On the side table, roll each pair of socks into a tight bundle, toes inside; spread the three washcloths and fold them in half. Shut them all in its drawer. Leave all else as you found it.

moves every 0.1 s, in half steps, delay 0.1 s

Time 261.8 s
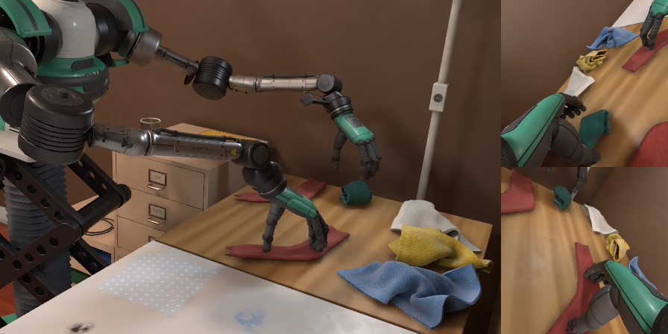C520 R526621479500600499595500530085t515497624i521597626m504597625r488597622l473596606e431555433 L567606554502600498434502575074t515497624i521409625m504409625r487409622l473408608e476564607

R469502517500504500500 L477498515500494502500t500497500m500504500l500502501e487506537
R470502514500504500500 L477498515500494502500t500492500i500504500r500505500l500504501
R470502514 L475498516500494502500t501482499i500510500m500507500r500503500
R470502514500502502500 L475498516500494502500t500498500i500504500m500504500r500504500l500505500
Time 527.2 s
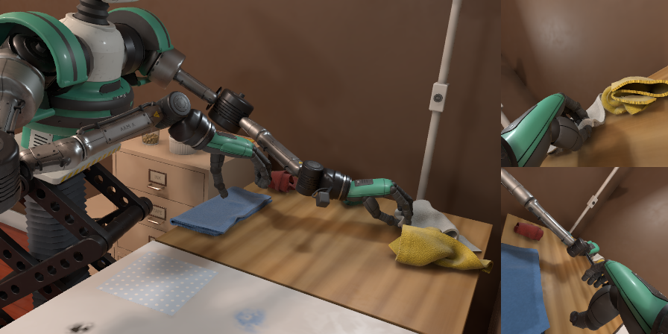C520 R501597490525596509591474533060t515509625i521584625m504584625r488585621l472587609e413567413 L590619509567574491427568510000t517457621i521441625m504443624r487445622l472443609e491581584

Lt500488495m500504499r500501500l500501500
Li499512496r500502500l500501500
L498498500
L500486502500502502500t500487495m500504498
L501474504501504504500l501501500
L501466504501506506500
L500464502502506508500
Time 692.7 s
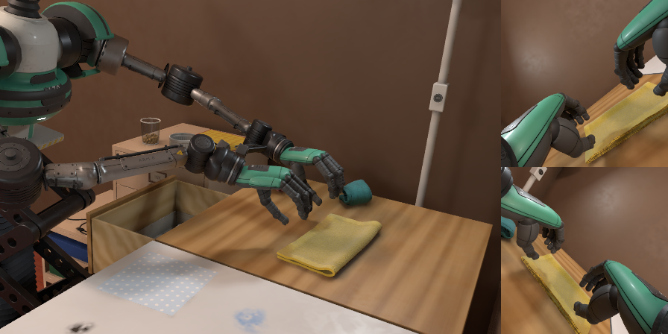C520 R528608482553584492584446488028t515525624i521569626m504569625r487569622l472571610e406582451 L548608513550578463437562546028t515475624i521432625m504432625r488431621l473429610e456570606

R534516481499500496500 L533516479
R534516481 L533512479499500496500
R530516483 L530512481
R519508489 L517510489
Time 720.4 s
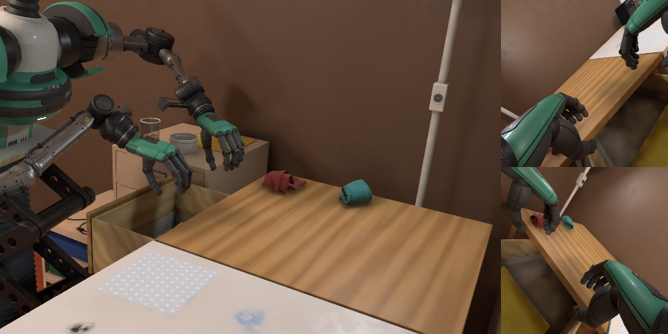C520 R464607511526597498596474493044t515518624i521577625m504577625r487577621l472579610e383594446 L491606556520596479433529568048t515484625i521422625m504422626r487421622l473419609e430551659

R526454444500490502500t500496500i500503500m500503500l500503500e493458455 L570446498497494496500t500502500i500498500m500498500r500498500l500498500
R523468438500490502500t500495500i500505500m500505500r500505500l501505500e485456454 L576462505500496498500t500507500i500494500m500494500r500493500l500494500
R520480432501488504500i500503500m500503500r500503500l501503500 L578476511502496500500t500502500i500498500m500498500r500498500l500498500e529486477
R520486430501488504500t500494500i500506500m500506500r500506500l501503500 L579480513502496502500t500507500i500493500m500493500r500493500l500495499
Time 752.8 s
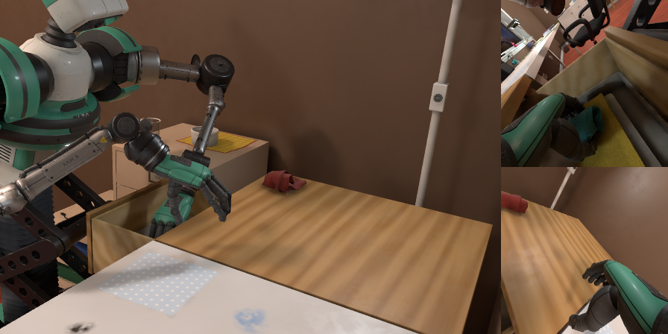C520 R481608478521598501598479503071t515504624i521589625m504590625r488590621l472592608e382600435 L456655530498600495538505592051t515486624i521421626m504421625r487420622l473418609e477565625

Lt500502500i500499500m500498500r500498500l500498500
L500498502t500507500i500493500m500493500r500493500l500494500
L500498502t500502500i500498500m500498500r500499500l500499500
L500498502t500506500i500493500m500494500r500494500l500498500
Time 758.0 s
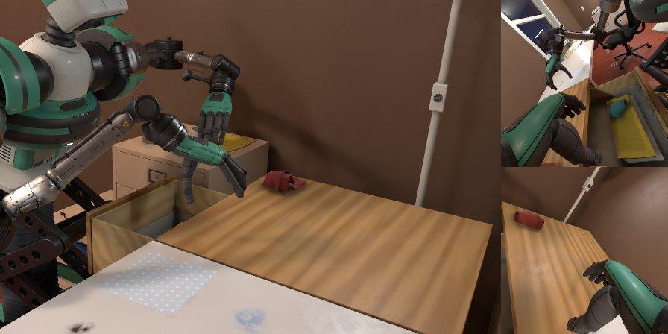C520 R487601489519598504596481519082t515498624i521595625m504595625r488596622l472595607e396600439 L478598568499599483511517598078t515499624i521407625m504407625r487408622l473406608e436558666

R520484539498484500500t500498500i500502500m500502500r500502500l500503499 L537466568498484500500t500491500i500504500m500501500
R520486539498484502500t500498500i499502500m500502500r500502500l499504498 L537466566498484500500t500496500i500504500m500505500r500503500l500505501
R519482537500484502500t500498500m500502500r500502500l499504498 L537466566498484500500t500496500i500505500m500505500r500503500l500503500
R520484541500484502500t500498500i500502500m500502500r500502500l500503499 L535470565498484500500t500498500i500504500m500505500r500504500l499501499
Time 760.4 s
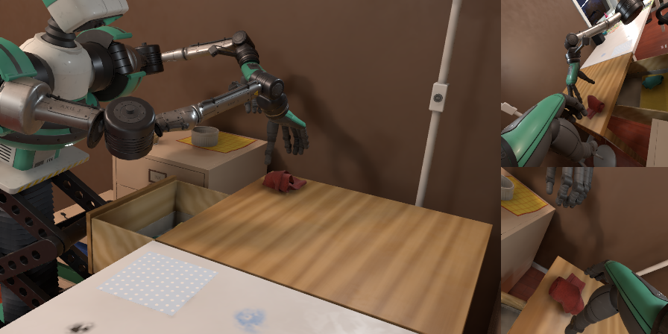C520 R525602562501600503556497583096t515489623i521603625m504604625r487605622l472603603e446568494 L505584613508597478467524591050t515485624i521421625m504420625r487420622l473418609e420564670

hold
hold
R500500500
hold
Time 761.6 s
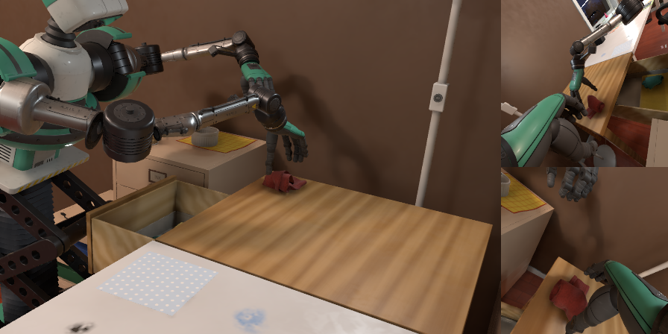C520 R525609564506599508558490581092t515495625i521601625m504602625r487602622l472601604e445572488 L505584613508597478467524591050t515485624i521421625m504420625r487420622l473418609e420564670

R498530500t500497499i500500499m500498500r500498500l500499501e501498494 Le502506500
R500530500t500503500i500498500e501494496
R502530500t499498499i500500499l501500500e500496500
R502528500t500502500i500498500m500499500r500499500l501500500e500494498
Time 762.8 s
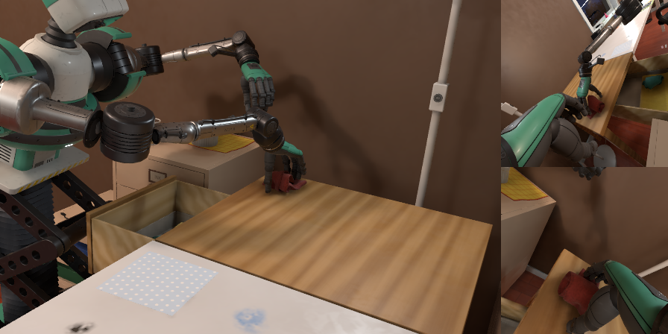C520 R525620564507599510559488580085t515497624i521597626m504597625r488596622l473597606e445572486 L505584612508597478467524591050t515485624i521421625m504420625r487420622l473418609e420565670

R498498500502500498500t500505500i500496500m500495500r500495500l500498501
R498500500i500497500l500497501
R500500500502500500500t500505500i500496500m500495500r500495500l500497501
R500500502502500498500t500504500i500496500m500495500r500496500l500498501
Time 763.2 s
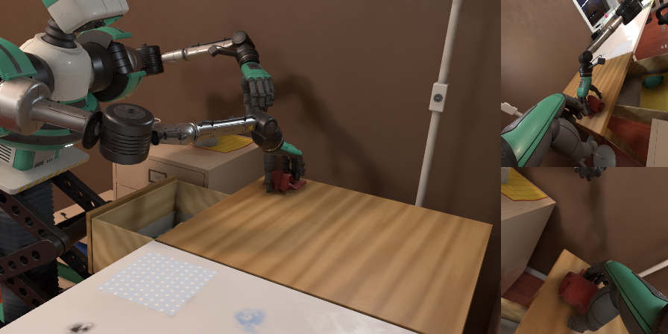C520 R525620564508599511558486580076t515502624i521593626m504592625r488591622l473593607e445572485 L505584612508597478467524591050t515485624i521421625m504420625r487420622l473418609e420565670

R500500500502500498500t500505500m500495500r500495500l500495502
R500500500t500505500i500497500m500495500
R502500500502500500500t500505500i500496500m500495500r500495500l500493501
Rt500505500m500496500
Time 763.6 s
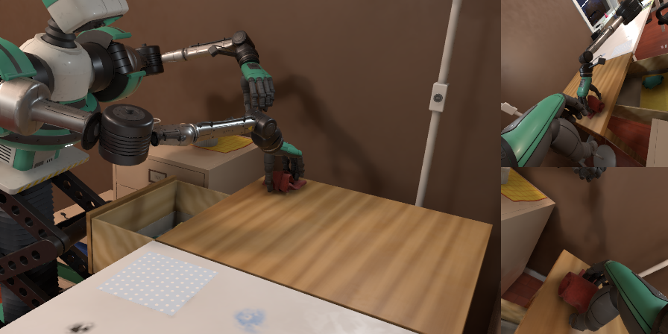C520 R525620564509599512558485580067t515506624i521589626m504587625r488587622l473589609e444572485 L505584612508597478467524591050t515485624i521421625m504420625r487420622l473418609e420565670

R500500500504500497500t500505500i500496500m500495500r500495500l500496500
Rt500505500i500496500
R500502500t500505500i500496500m500495500r500495500l500496500
R500502502502500500500t499505500i500496500
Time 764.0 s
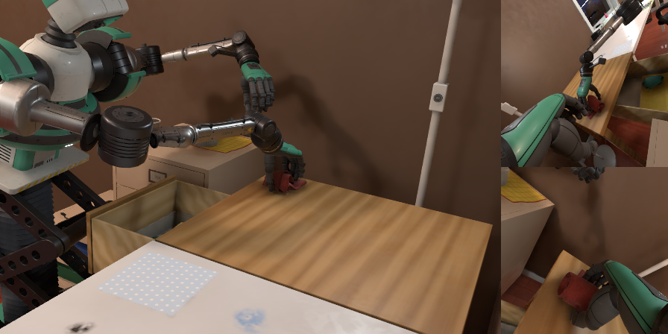C520 R526620564510599514558483580057t515511624i521584626m504581625r488581622l473584609e444573484 L505584612508597478467524591050t515485624i521421625m504420625r487420622l473418609e420565670

Ri500496500m500495500r500495500l500496500
R500502502502500498500t500504500i500496500l500497500
Rt500504500i500495500m500495500r500495500l500496500
R500502502502500498500t500504500i500495500l500496500
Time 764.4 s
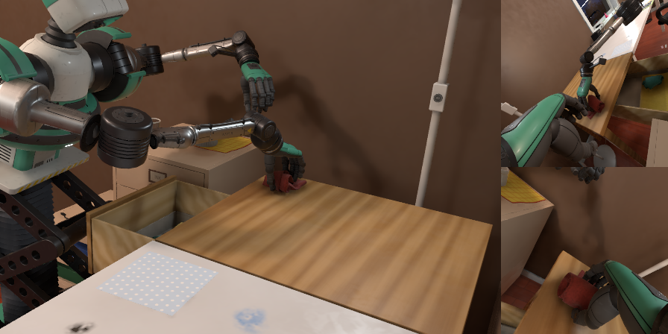C520 R526620565510598514558482579048t515514624i521579626m504576625r488576622l473579609e444573484 L505584612508597478467524591050t515485624i521421625m504420625r487420622l473418609e420565670

Rt500505500i500494500m500495500r500495500l500496500
R500502500504500499500i500494500l500496500
R500502500t500505500i500494500m500495500r500495500l500496500
Rt500505500i500494500m500495500r500495500l500495500
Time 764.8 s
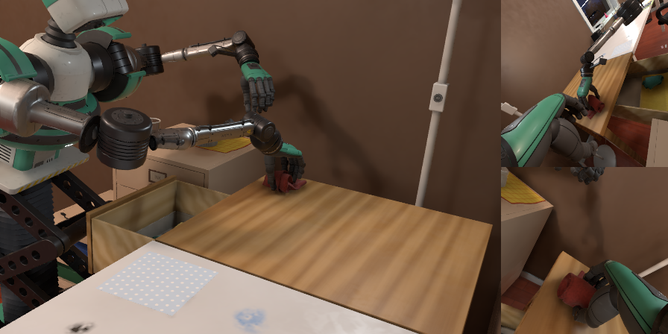C520 R526620565511598516558480579037t515518624i521571626m504570625r488570622l473573609e444574483 L505584612508597478467524591050t515485624i521421625m504420625r487420622l473418609e420565670

Rt500505500i500494500m500495500r500495500l500495500
Rt500505500i500494500m500495500r500495500l500495500
Rt500505500i500493500m500494500r500495500l500495500
Rt500505500i500493500m500494500r500495500l500495500
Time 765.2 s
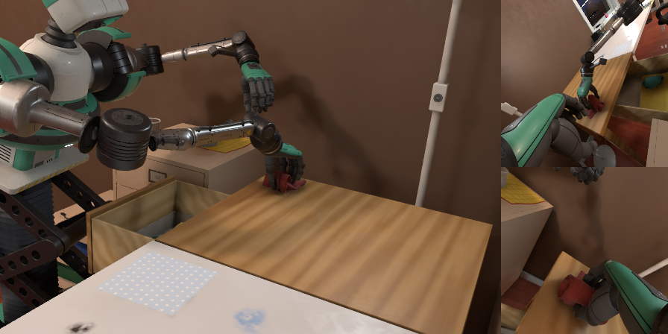C520 R526620565511598516558480579026t515523625i521564626m504564626r488564622l472567609e444574484 L505584612508597478467524591050t515485624i521421625m504420625r487420622l473418609e420565670

Rt500506500i500493500m500494500r500495500l500495500
Rt500506500i500492500m500494500r500495500l500495500
Rt500506499i500492499m500494499r500495500l500495500
Rt501507499i500491498m500493499r500495500l500494500
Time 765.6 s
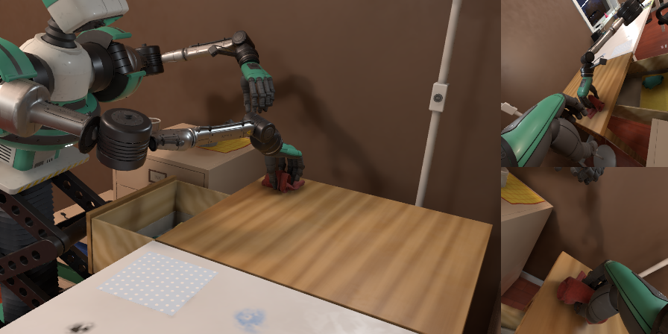C520 R526620565511598516558480579016t514527625i521557627m504557626r488557622l472560609e444574484 L505584612508597478467524591050t515485624i521421625m504420625r487420622l473418609e420565670

Rt501503499i500490498m500493499r500495500l500494500
Ri500496499r500495500l500494500
Rm500493499r500495500l500494500
Rm501493499r500495500l500494500
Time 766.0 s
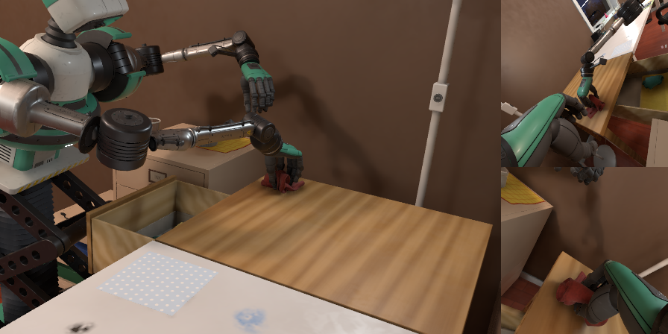C520 R526620565511598516558480579014t515525625i521554626m503553626r488551622l472553610e444574484 L505584612508597478467524591050t515485624i521421625m504420625r487420622l473418609e420565670

Rt501508499i499494498m501498498r500496500
Rt501514497i499491497m501497497
Rt501519496i499488496m500496497
Rt501519495
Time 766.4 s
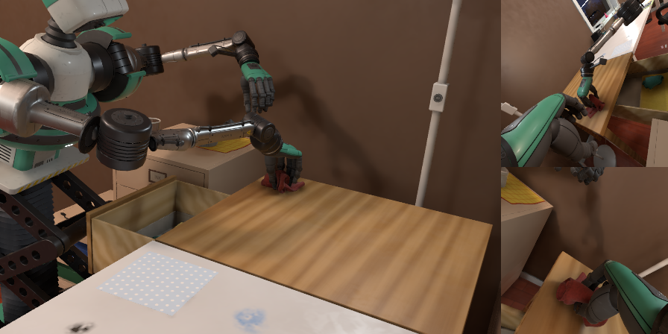C520 R526620565511598516558480579012t515527625i521553626m504553626r488547622l472549610e444574483 L505584612508597478467524591050t515485624i521421625m504420625r487420622l473418609e420565670

Rm500494497
Rt502519495i499488496m501493497
hold
hold
Rt502520495i498488495m500492497
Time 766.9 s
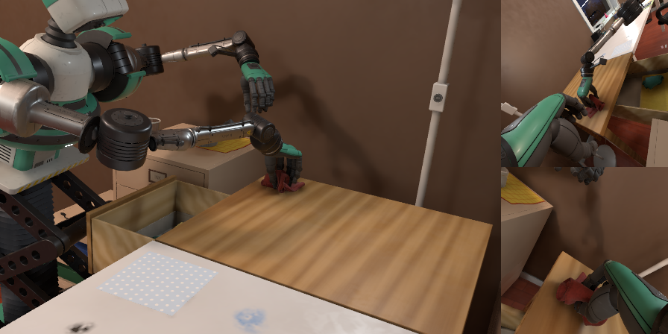C520 R526620565511598516558480579011t515527625i522552626m504553626r488547622l472549609e444574483 L505584612508597478467524591050t515485624i521421625m504420625r487420622l473418609e420565670

hold
hold
hold
R500498500e500490498
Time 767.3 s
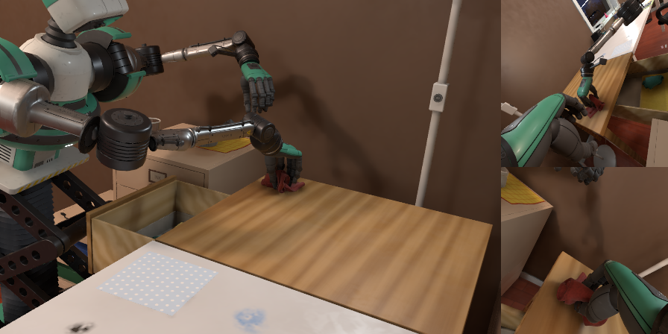C520 R526620565511598516558480579010t514527625i520553626m503552627r488547622l472549609e444574483 L505584612508597478467524591050t515485624i521421625m504420625r487420622l473418609e420565670

R500494500e502484498
R500490500e502484498
R498490498e501486496
R495482495e502486487
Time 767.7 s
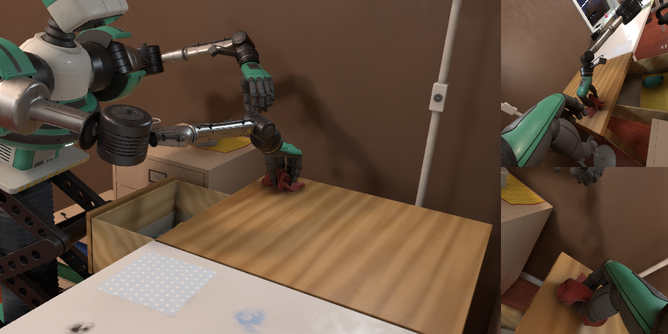C520 R526619565511598516558480579010t514527625i520553626m503552627r488547622l472549609e444571483 L505584612508597478467524591050t515485624i521421625m504420625r487420622l473418609e420564670

R492474489
R490470490
R488468490
R488472488
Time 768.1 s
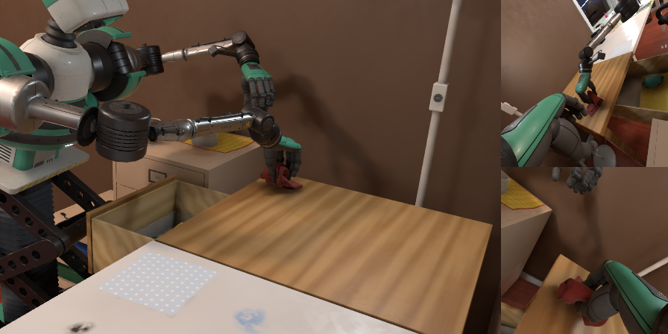C520 R524614563511598516558480579010t514527625i520553626m503552627r488547622l472549609e444568478 L505584612508597478467524591050t515485624i521421625m504420625r487420622l473418609e420565670

R488470488
R479470486
R470470483
R468470482
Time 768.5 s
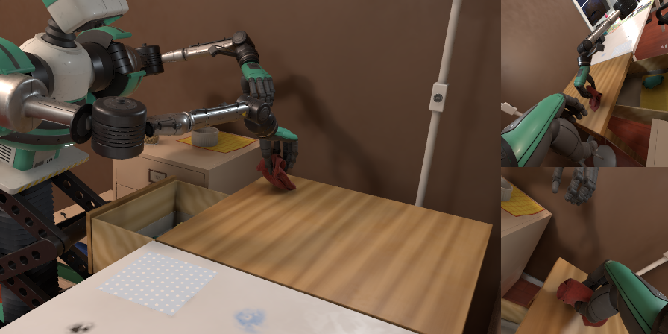C520 R520607560512598516558480579010t514527625i520553626m503552627r488547622l472549609e443565472 L505584612508597478467524591050t515485624i521421625m504420625r487420622l473418609e420565670

R468468484
R466468484e487476466
R469470486
R482482489
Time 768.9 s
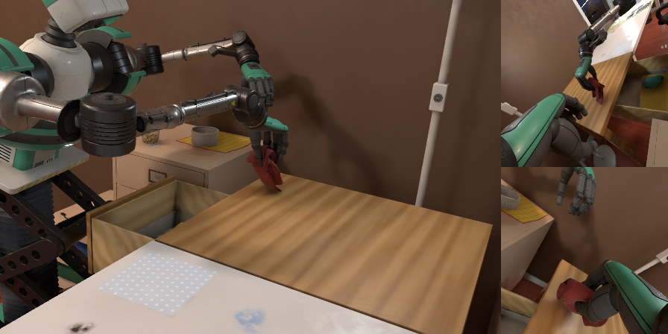C520 R514600556512598516558480579010t514527625i520553626m503552627r488547622l472549609e440561464 L505584612508597478467524591050t515485624i521421625m504420625r487420622l473418609e420564670

R493496495
hold
hold
hold
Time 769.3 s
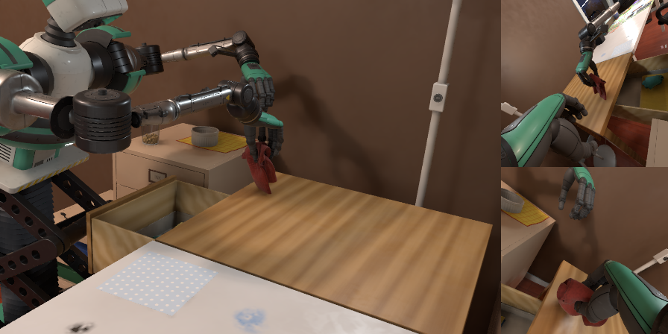C520 R512599555511598516558480579010t514527625i520553626m503552627r488547622l472549609e440560464 L505584612508597478467524591050t515485624i521421625m504420625r487420622l473418609e420564670

hold
hold
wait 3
R480498504
R461500507
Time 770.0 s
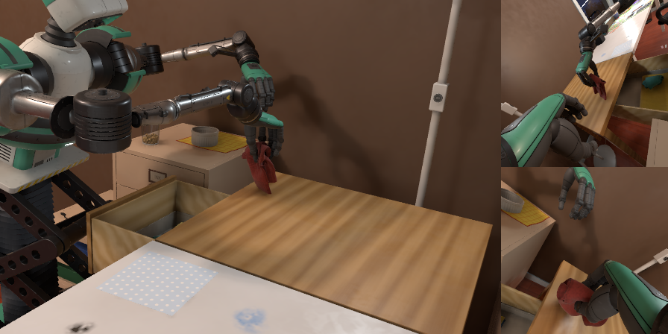C520 R510599556511598516558480579010t514527625i520553626m503552627r488547622l472549609e440560463 L505584612508597478467524591050t515485624i521421625m504420625r487420622l473418609e420564670

R451500509
R451500507
R451498507
R453498509498500502500e493488485
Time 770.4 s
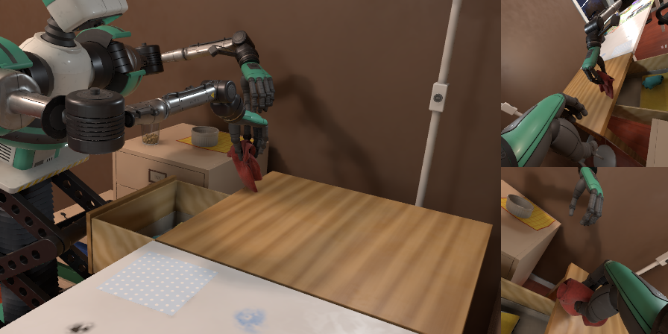C520 R500599558512598516558480579010t514527625i520553626m503552627r488547622l472549609e437560458 L505584612508597478467524591050t515485624i521421625m504420625r487420622l473418609e420564670

R453500509e496486491
R453502509e494492489
R455512511500498500500e494502491
R459522510
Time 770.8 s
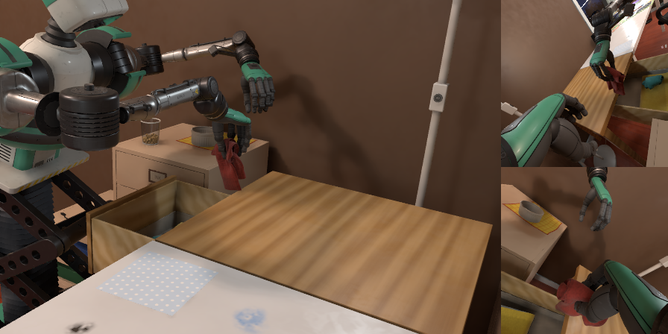C520 R490600560511598516558481579010t514527625i520553626m503552627r488547622l472549609e436558456 L505584612508597478467524591050t515485624i521421625m504420625r487420622l473418609e420564670

R461528509500498502500
R461528509500496502500
R461528511
R461528511500498500500
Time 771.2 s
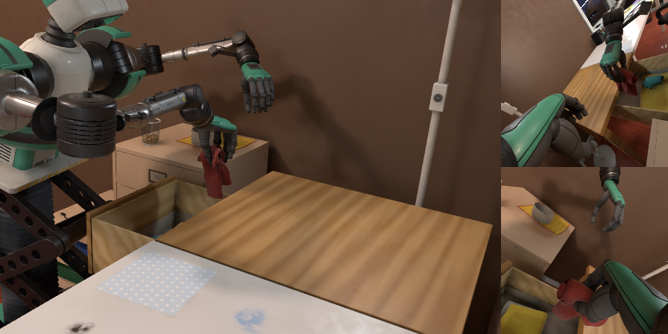C520 R483606562510598516556481580010t514527625i520553626m503552627r488547622l472549609e435560455 L505584612508597478467524591050t515485624i521421625m504420625r487420622l473418609e420564670

R461528509500498500500
R465530509500498500500
R475536507500498500500e500514500
R487542505500498500500
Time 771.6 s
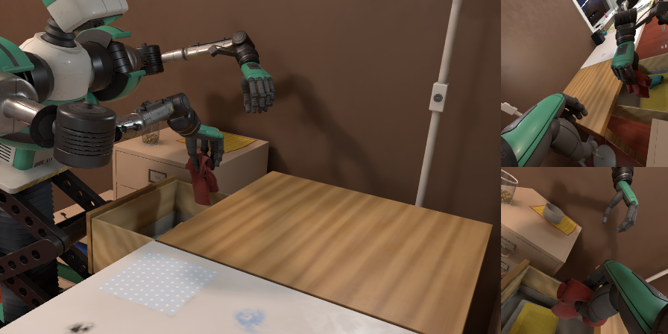C520 R475612564510598516555481581010t514527625i520553626m503552627r488547622l472549609e435565455 L505584612508597478467524591050t515485624i521421625m504420625r487420622l473418609e420564670

R493544503500498500500
R492544501500498500500
R492544501500498500500
R492546501500498500500
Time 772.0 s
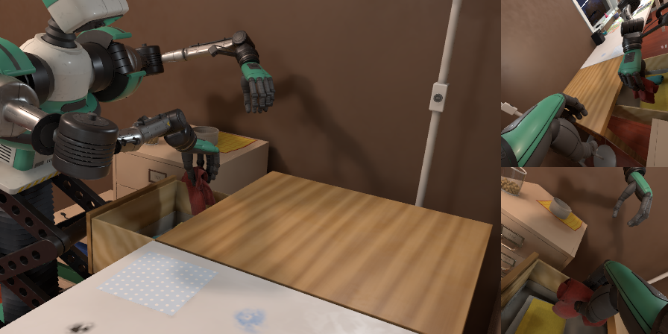C520 R473622564510598516554481582010t515527625i520553626m503552627r488547622l472549609e434569455 L505584612508597478467524591050t515485624i521421625m504420625r487420622l473418609e420565670

R493546503500498500500
R493544503500498500500
R492544501500498500500
R492542501500498500500
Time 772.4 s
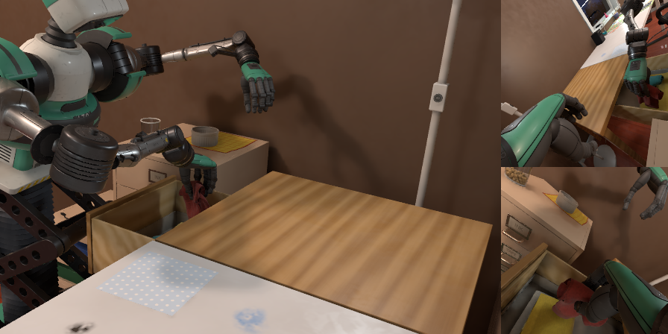C520 R472633565509598516553481583010t515527625i520553626m503552627r488547622l472549609e433577456 L505584612508597478467524591050t515485624i521421625m504420625r487420622l473418609e420565670

R496526501
hold
hold
hold
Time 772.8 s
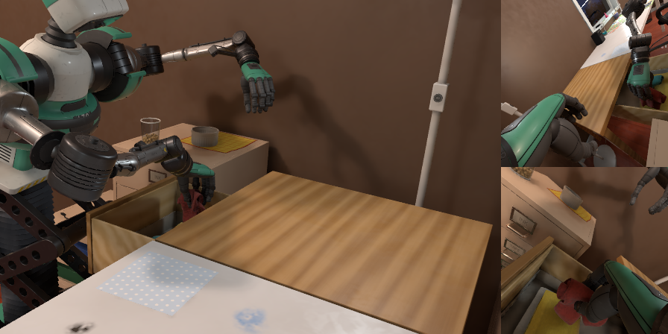C520 R471637565510598516552481583010t515527625i520553626m503552627r488547622l472549609e433579457 L505584612508597478467524591050t515485624i521421625m504420625r487420622l473418609e420565670

hold
hold
R495504493
R490510488e492498489
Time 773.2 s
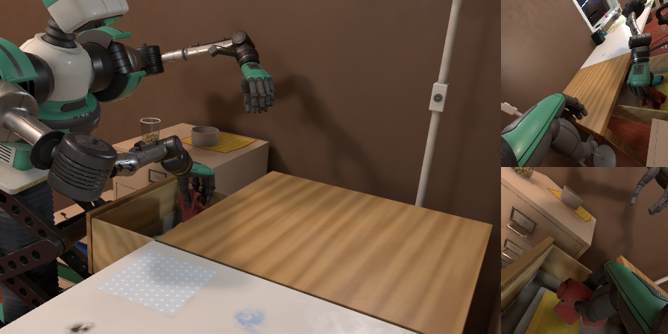C520 R471637565510598516552481583010t515527625i520553626m503552627r488547622l472549609e433579456 L505584612508597478467524591050t515485624i521421625m504420625r487420622l473418609e420565670

R489512484
R489510484
R487512484
R489512484
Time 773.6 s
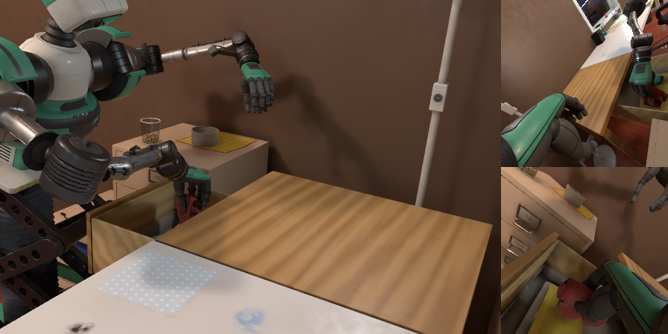C520 R468640561510598516552481583010t515527625i520553626m503552627r488547622l472549609e430580453 L505584612508597478467524591050t515485624i521421625m504420625r487420622l473418609e420564670

R491514483
R489518486
R490522488
R490524488
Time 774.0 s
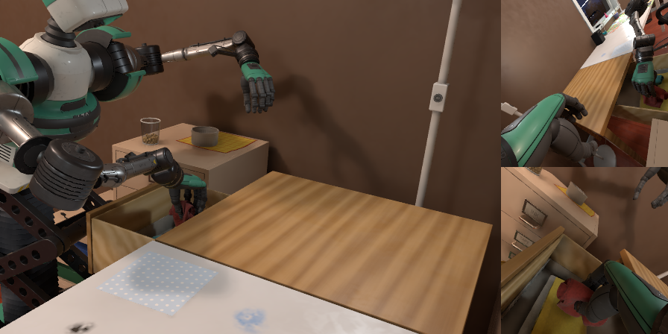C520 R466644558510598516553481583010t515527625i520553626m503552627r488547622l472549609e427582451 L505584612508597478467524591050t515485624i521421625m504420625r487420622l473418609e420564670

R491522487
R490522488
R492520489
R494518491
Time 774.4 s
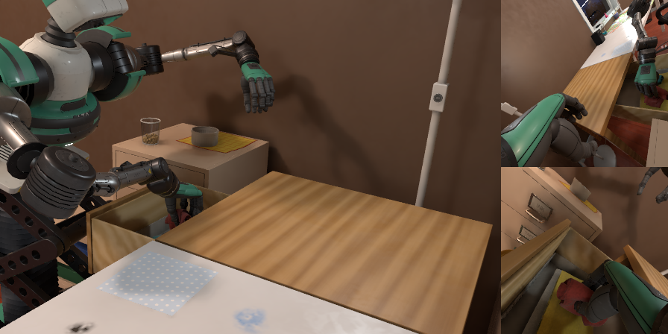C520 R464648556510598516553481583010t515527625i520553626m503552627r488547622l472549609e424585449 L505584612508597478467524591050t515485624i521421625m504420625r487420622l473418609e420564670

R495520493
R495520495498500500500
R497518494
R497516494498500500500
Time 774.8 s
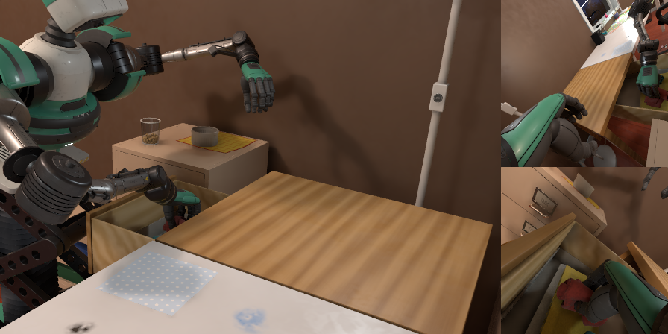C520 R464653554509598515552482583010t515527625i520553626m503552627r488547622l472549609e423587449 L505584612508597478467524591050t515485624i521421625m504420625r487420622l473418609e420564670

R497510496
hold
hold
R500500500
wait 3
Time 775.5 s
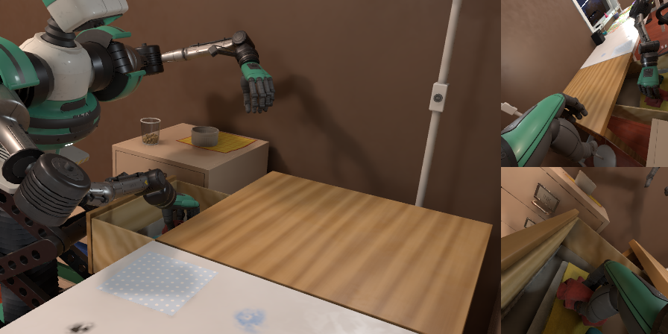C520 R463654554509598515553483583010t515527625i520553626m503552627r488547622l472549609e422587449 L505584612508597478467524591050t515485624i521421625m504420625r487420622l473418609e420564670

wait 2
R500498500491500506500
R502498502482500512500
R502500502478500514500e545460532
R503500504478500514500
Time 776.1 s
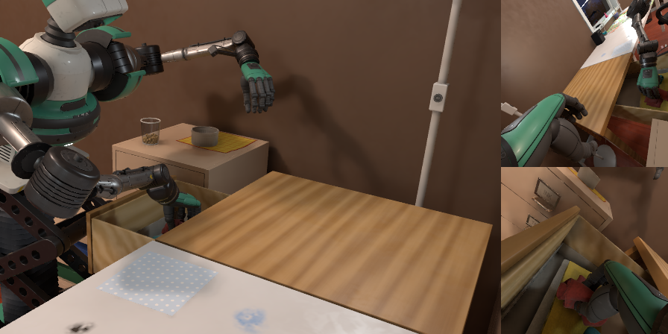C520 R463654554502600505553495584010t515527625i520553626m503552626r488547622l472549609e428582453 L505584612508597478467524591050t515485624i521421625m504420625r487420622l473418609e420564670

R503500504478500514500
R502500502476500513500
R502498502476500513500
R503498504480500512500
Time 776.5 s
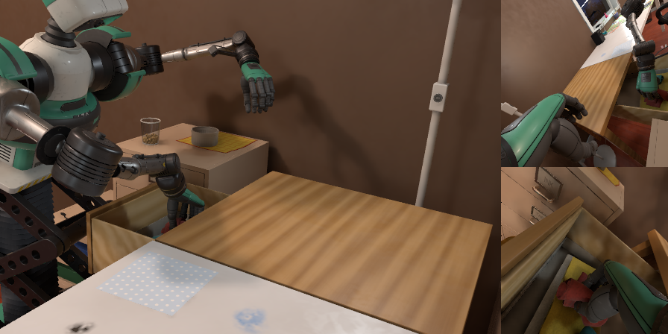C520 R463654554492599488553515584010t515527625i520553626m503552626r488547622l472549609e436577461 L505584612508597478467524591050t515485624i521421625m504420625r487420622l473418609e420564670

R503498504487500509500t501518496i500491497m501496498r500502500l500503500
Rt501513498i501499499m501502499r500507500l499508501
Rt500510499i501506500m501506499r500506499l500509500
Ri500506500r500508500
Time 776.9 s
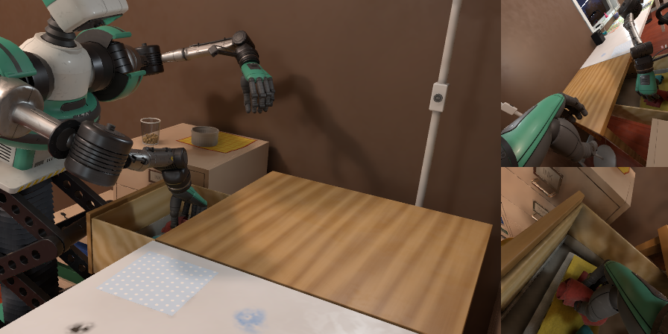C520 R463654554488598482552521583012t515528626i521555627m503555626r488551622l471554610e437576464 L505584612508597478467524591050t515485624i521421625m504420625r487420622l473418609e420564670

Rt500510498i500501498m501502498l500505499
Rt500508498i500499497m501502498r500506500l501505500
Rt500505498i500500497m501503498r500505500l501505500
Rm500502499
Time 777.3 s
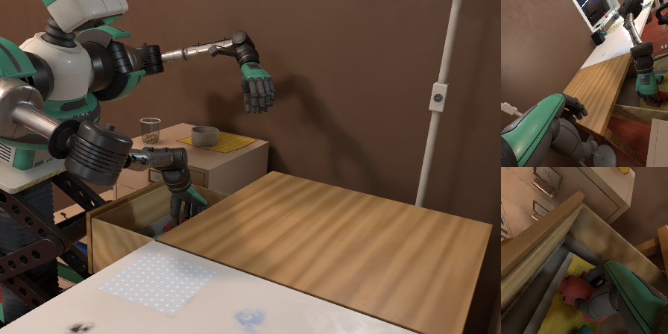C520 R463654554488598482552521583014t515533625i522563625m505562625r488560621l473562609e437576464 L505584612508597478467524591050t515485624i521421625m504420625r487420622l473418609e420564670

Rl500502500
R500498500t499500499i499501499m500503500r500504500l500504500
Rt499499499
Rt499496499i499502500m500504500r500505500l500505500
R498498500t500495500i500503501m500504501r500504500l500504500
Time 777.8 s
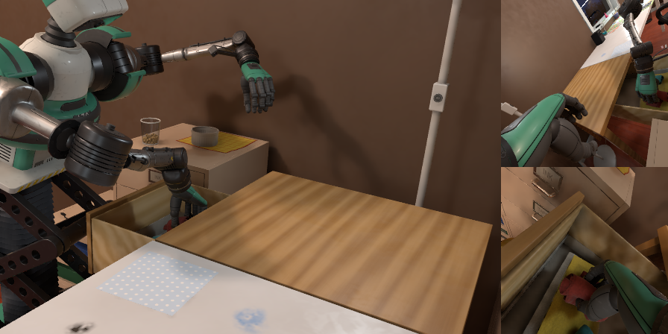C520 R463654554488598482552521583019t515532624i521565624m505566625r488564622l473566609e437575464 L505584612508597478467524591050t515485624i521421625m504420625r487420622l473418609e420564670

Rt500493500i500505501r500505500l500505500
R500498502504500497500t501493501m500502501r500504500l500504500
R502496502506500497500i500503501m500502500r500504500l500504500
R503496504507500497500t500496501i500503501m500504500r500504500l500504500
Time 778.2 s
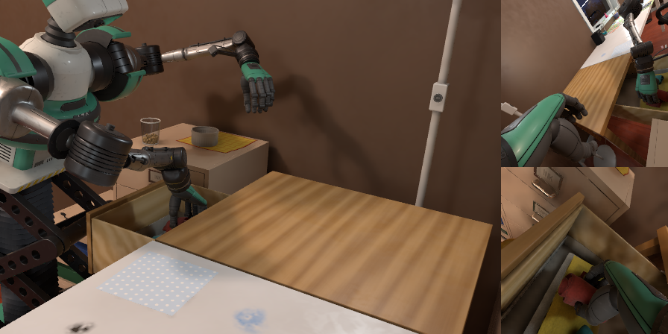C520 R463654554489598484552519583031t515524624i521570625m504570626r488570622l473572609e437576463 L505584612508597478467524591050t515485624i521421625m504420625r487420622l473418609e420564670

R503498504507500495500
R501498504507500495500t500496500i500504500m500505500r500504500l500504500
R501498504506500497500t500499500i500501500m500501500r500501500l500501500
R503498504506500497500t500495500i500505500m500505500r500505500l500505500
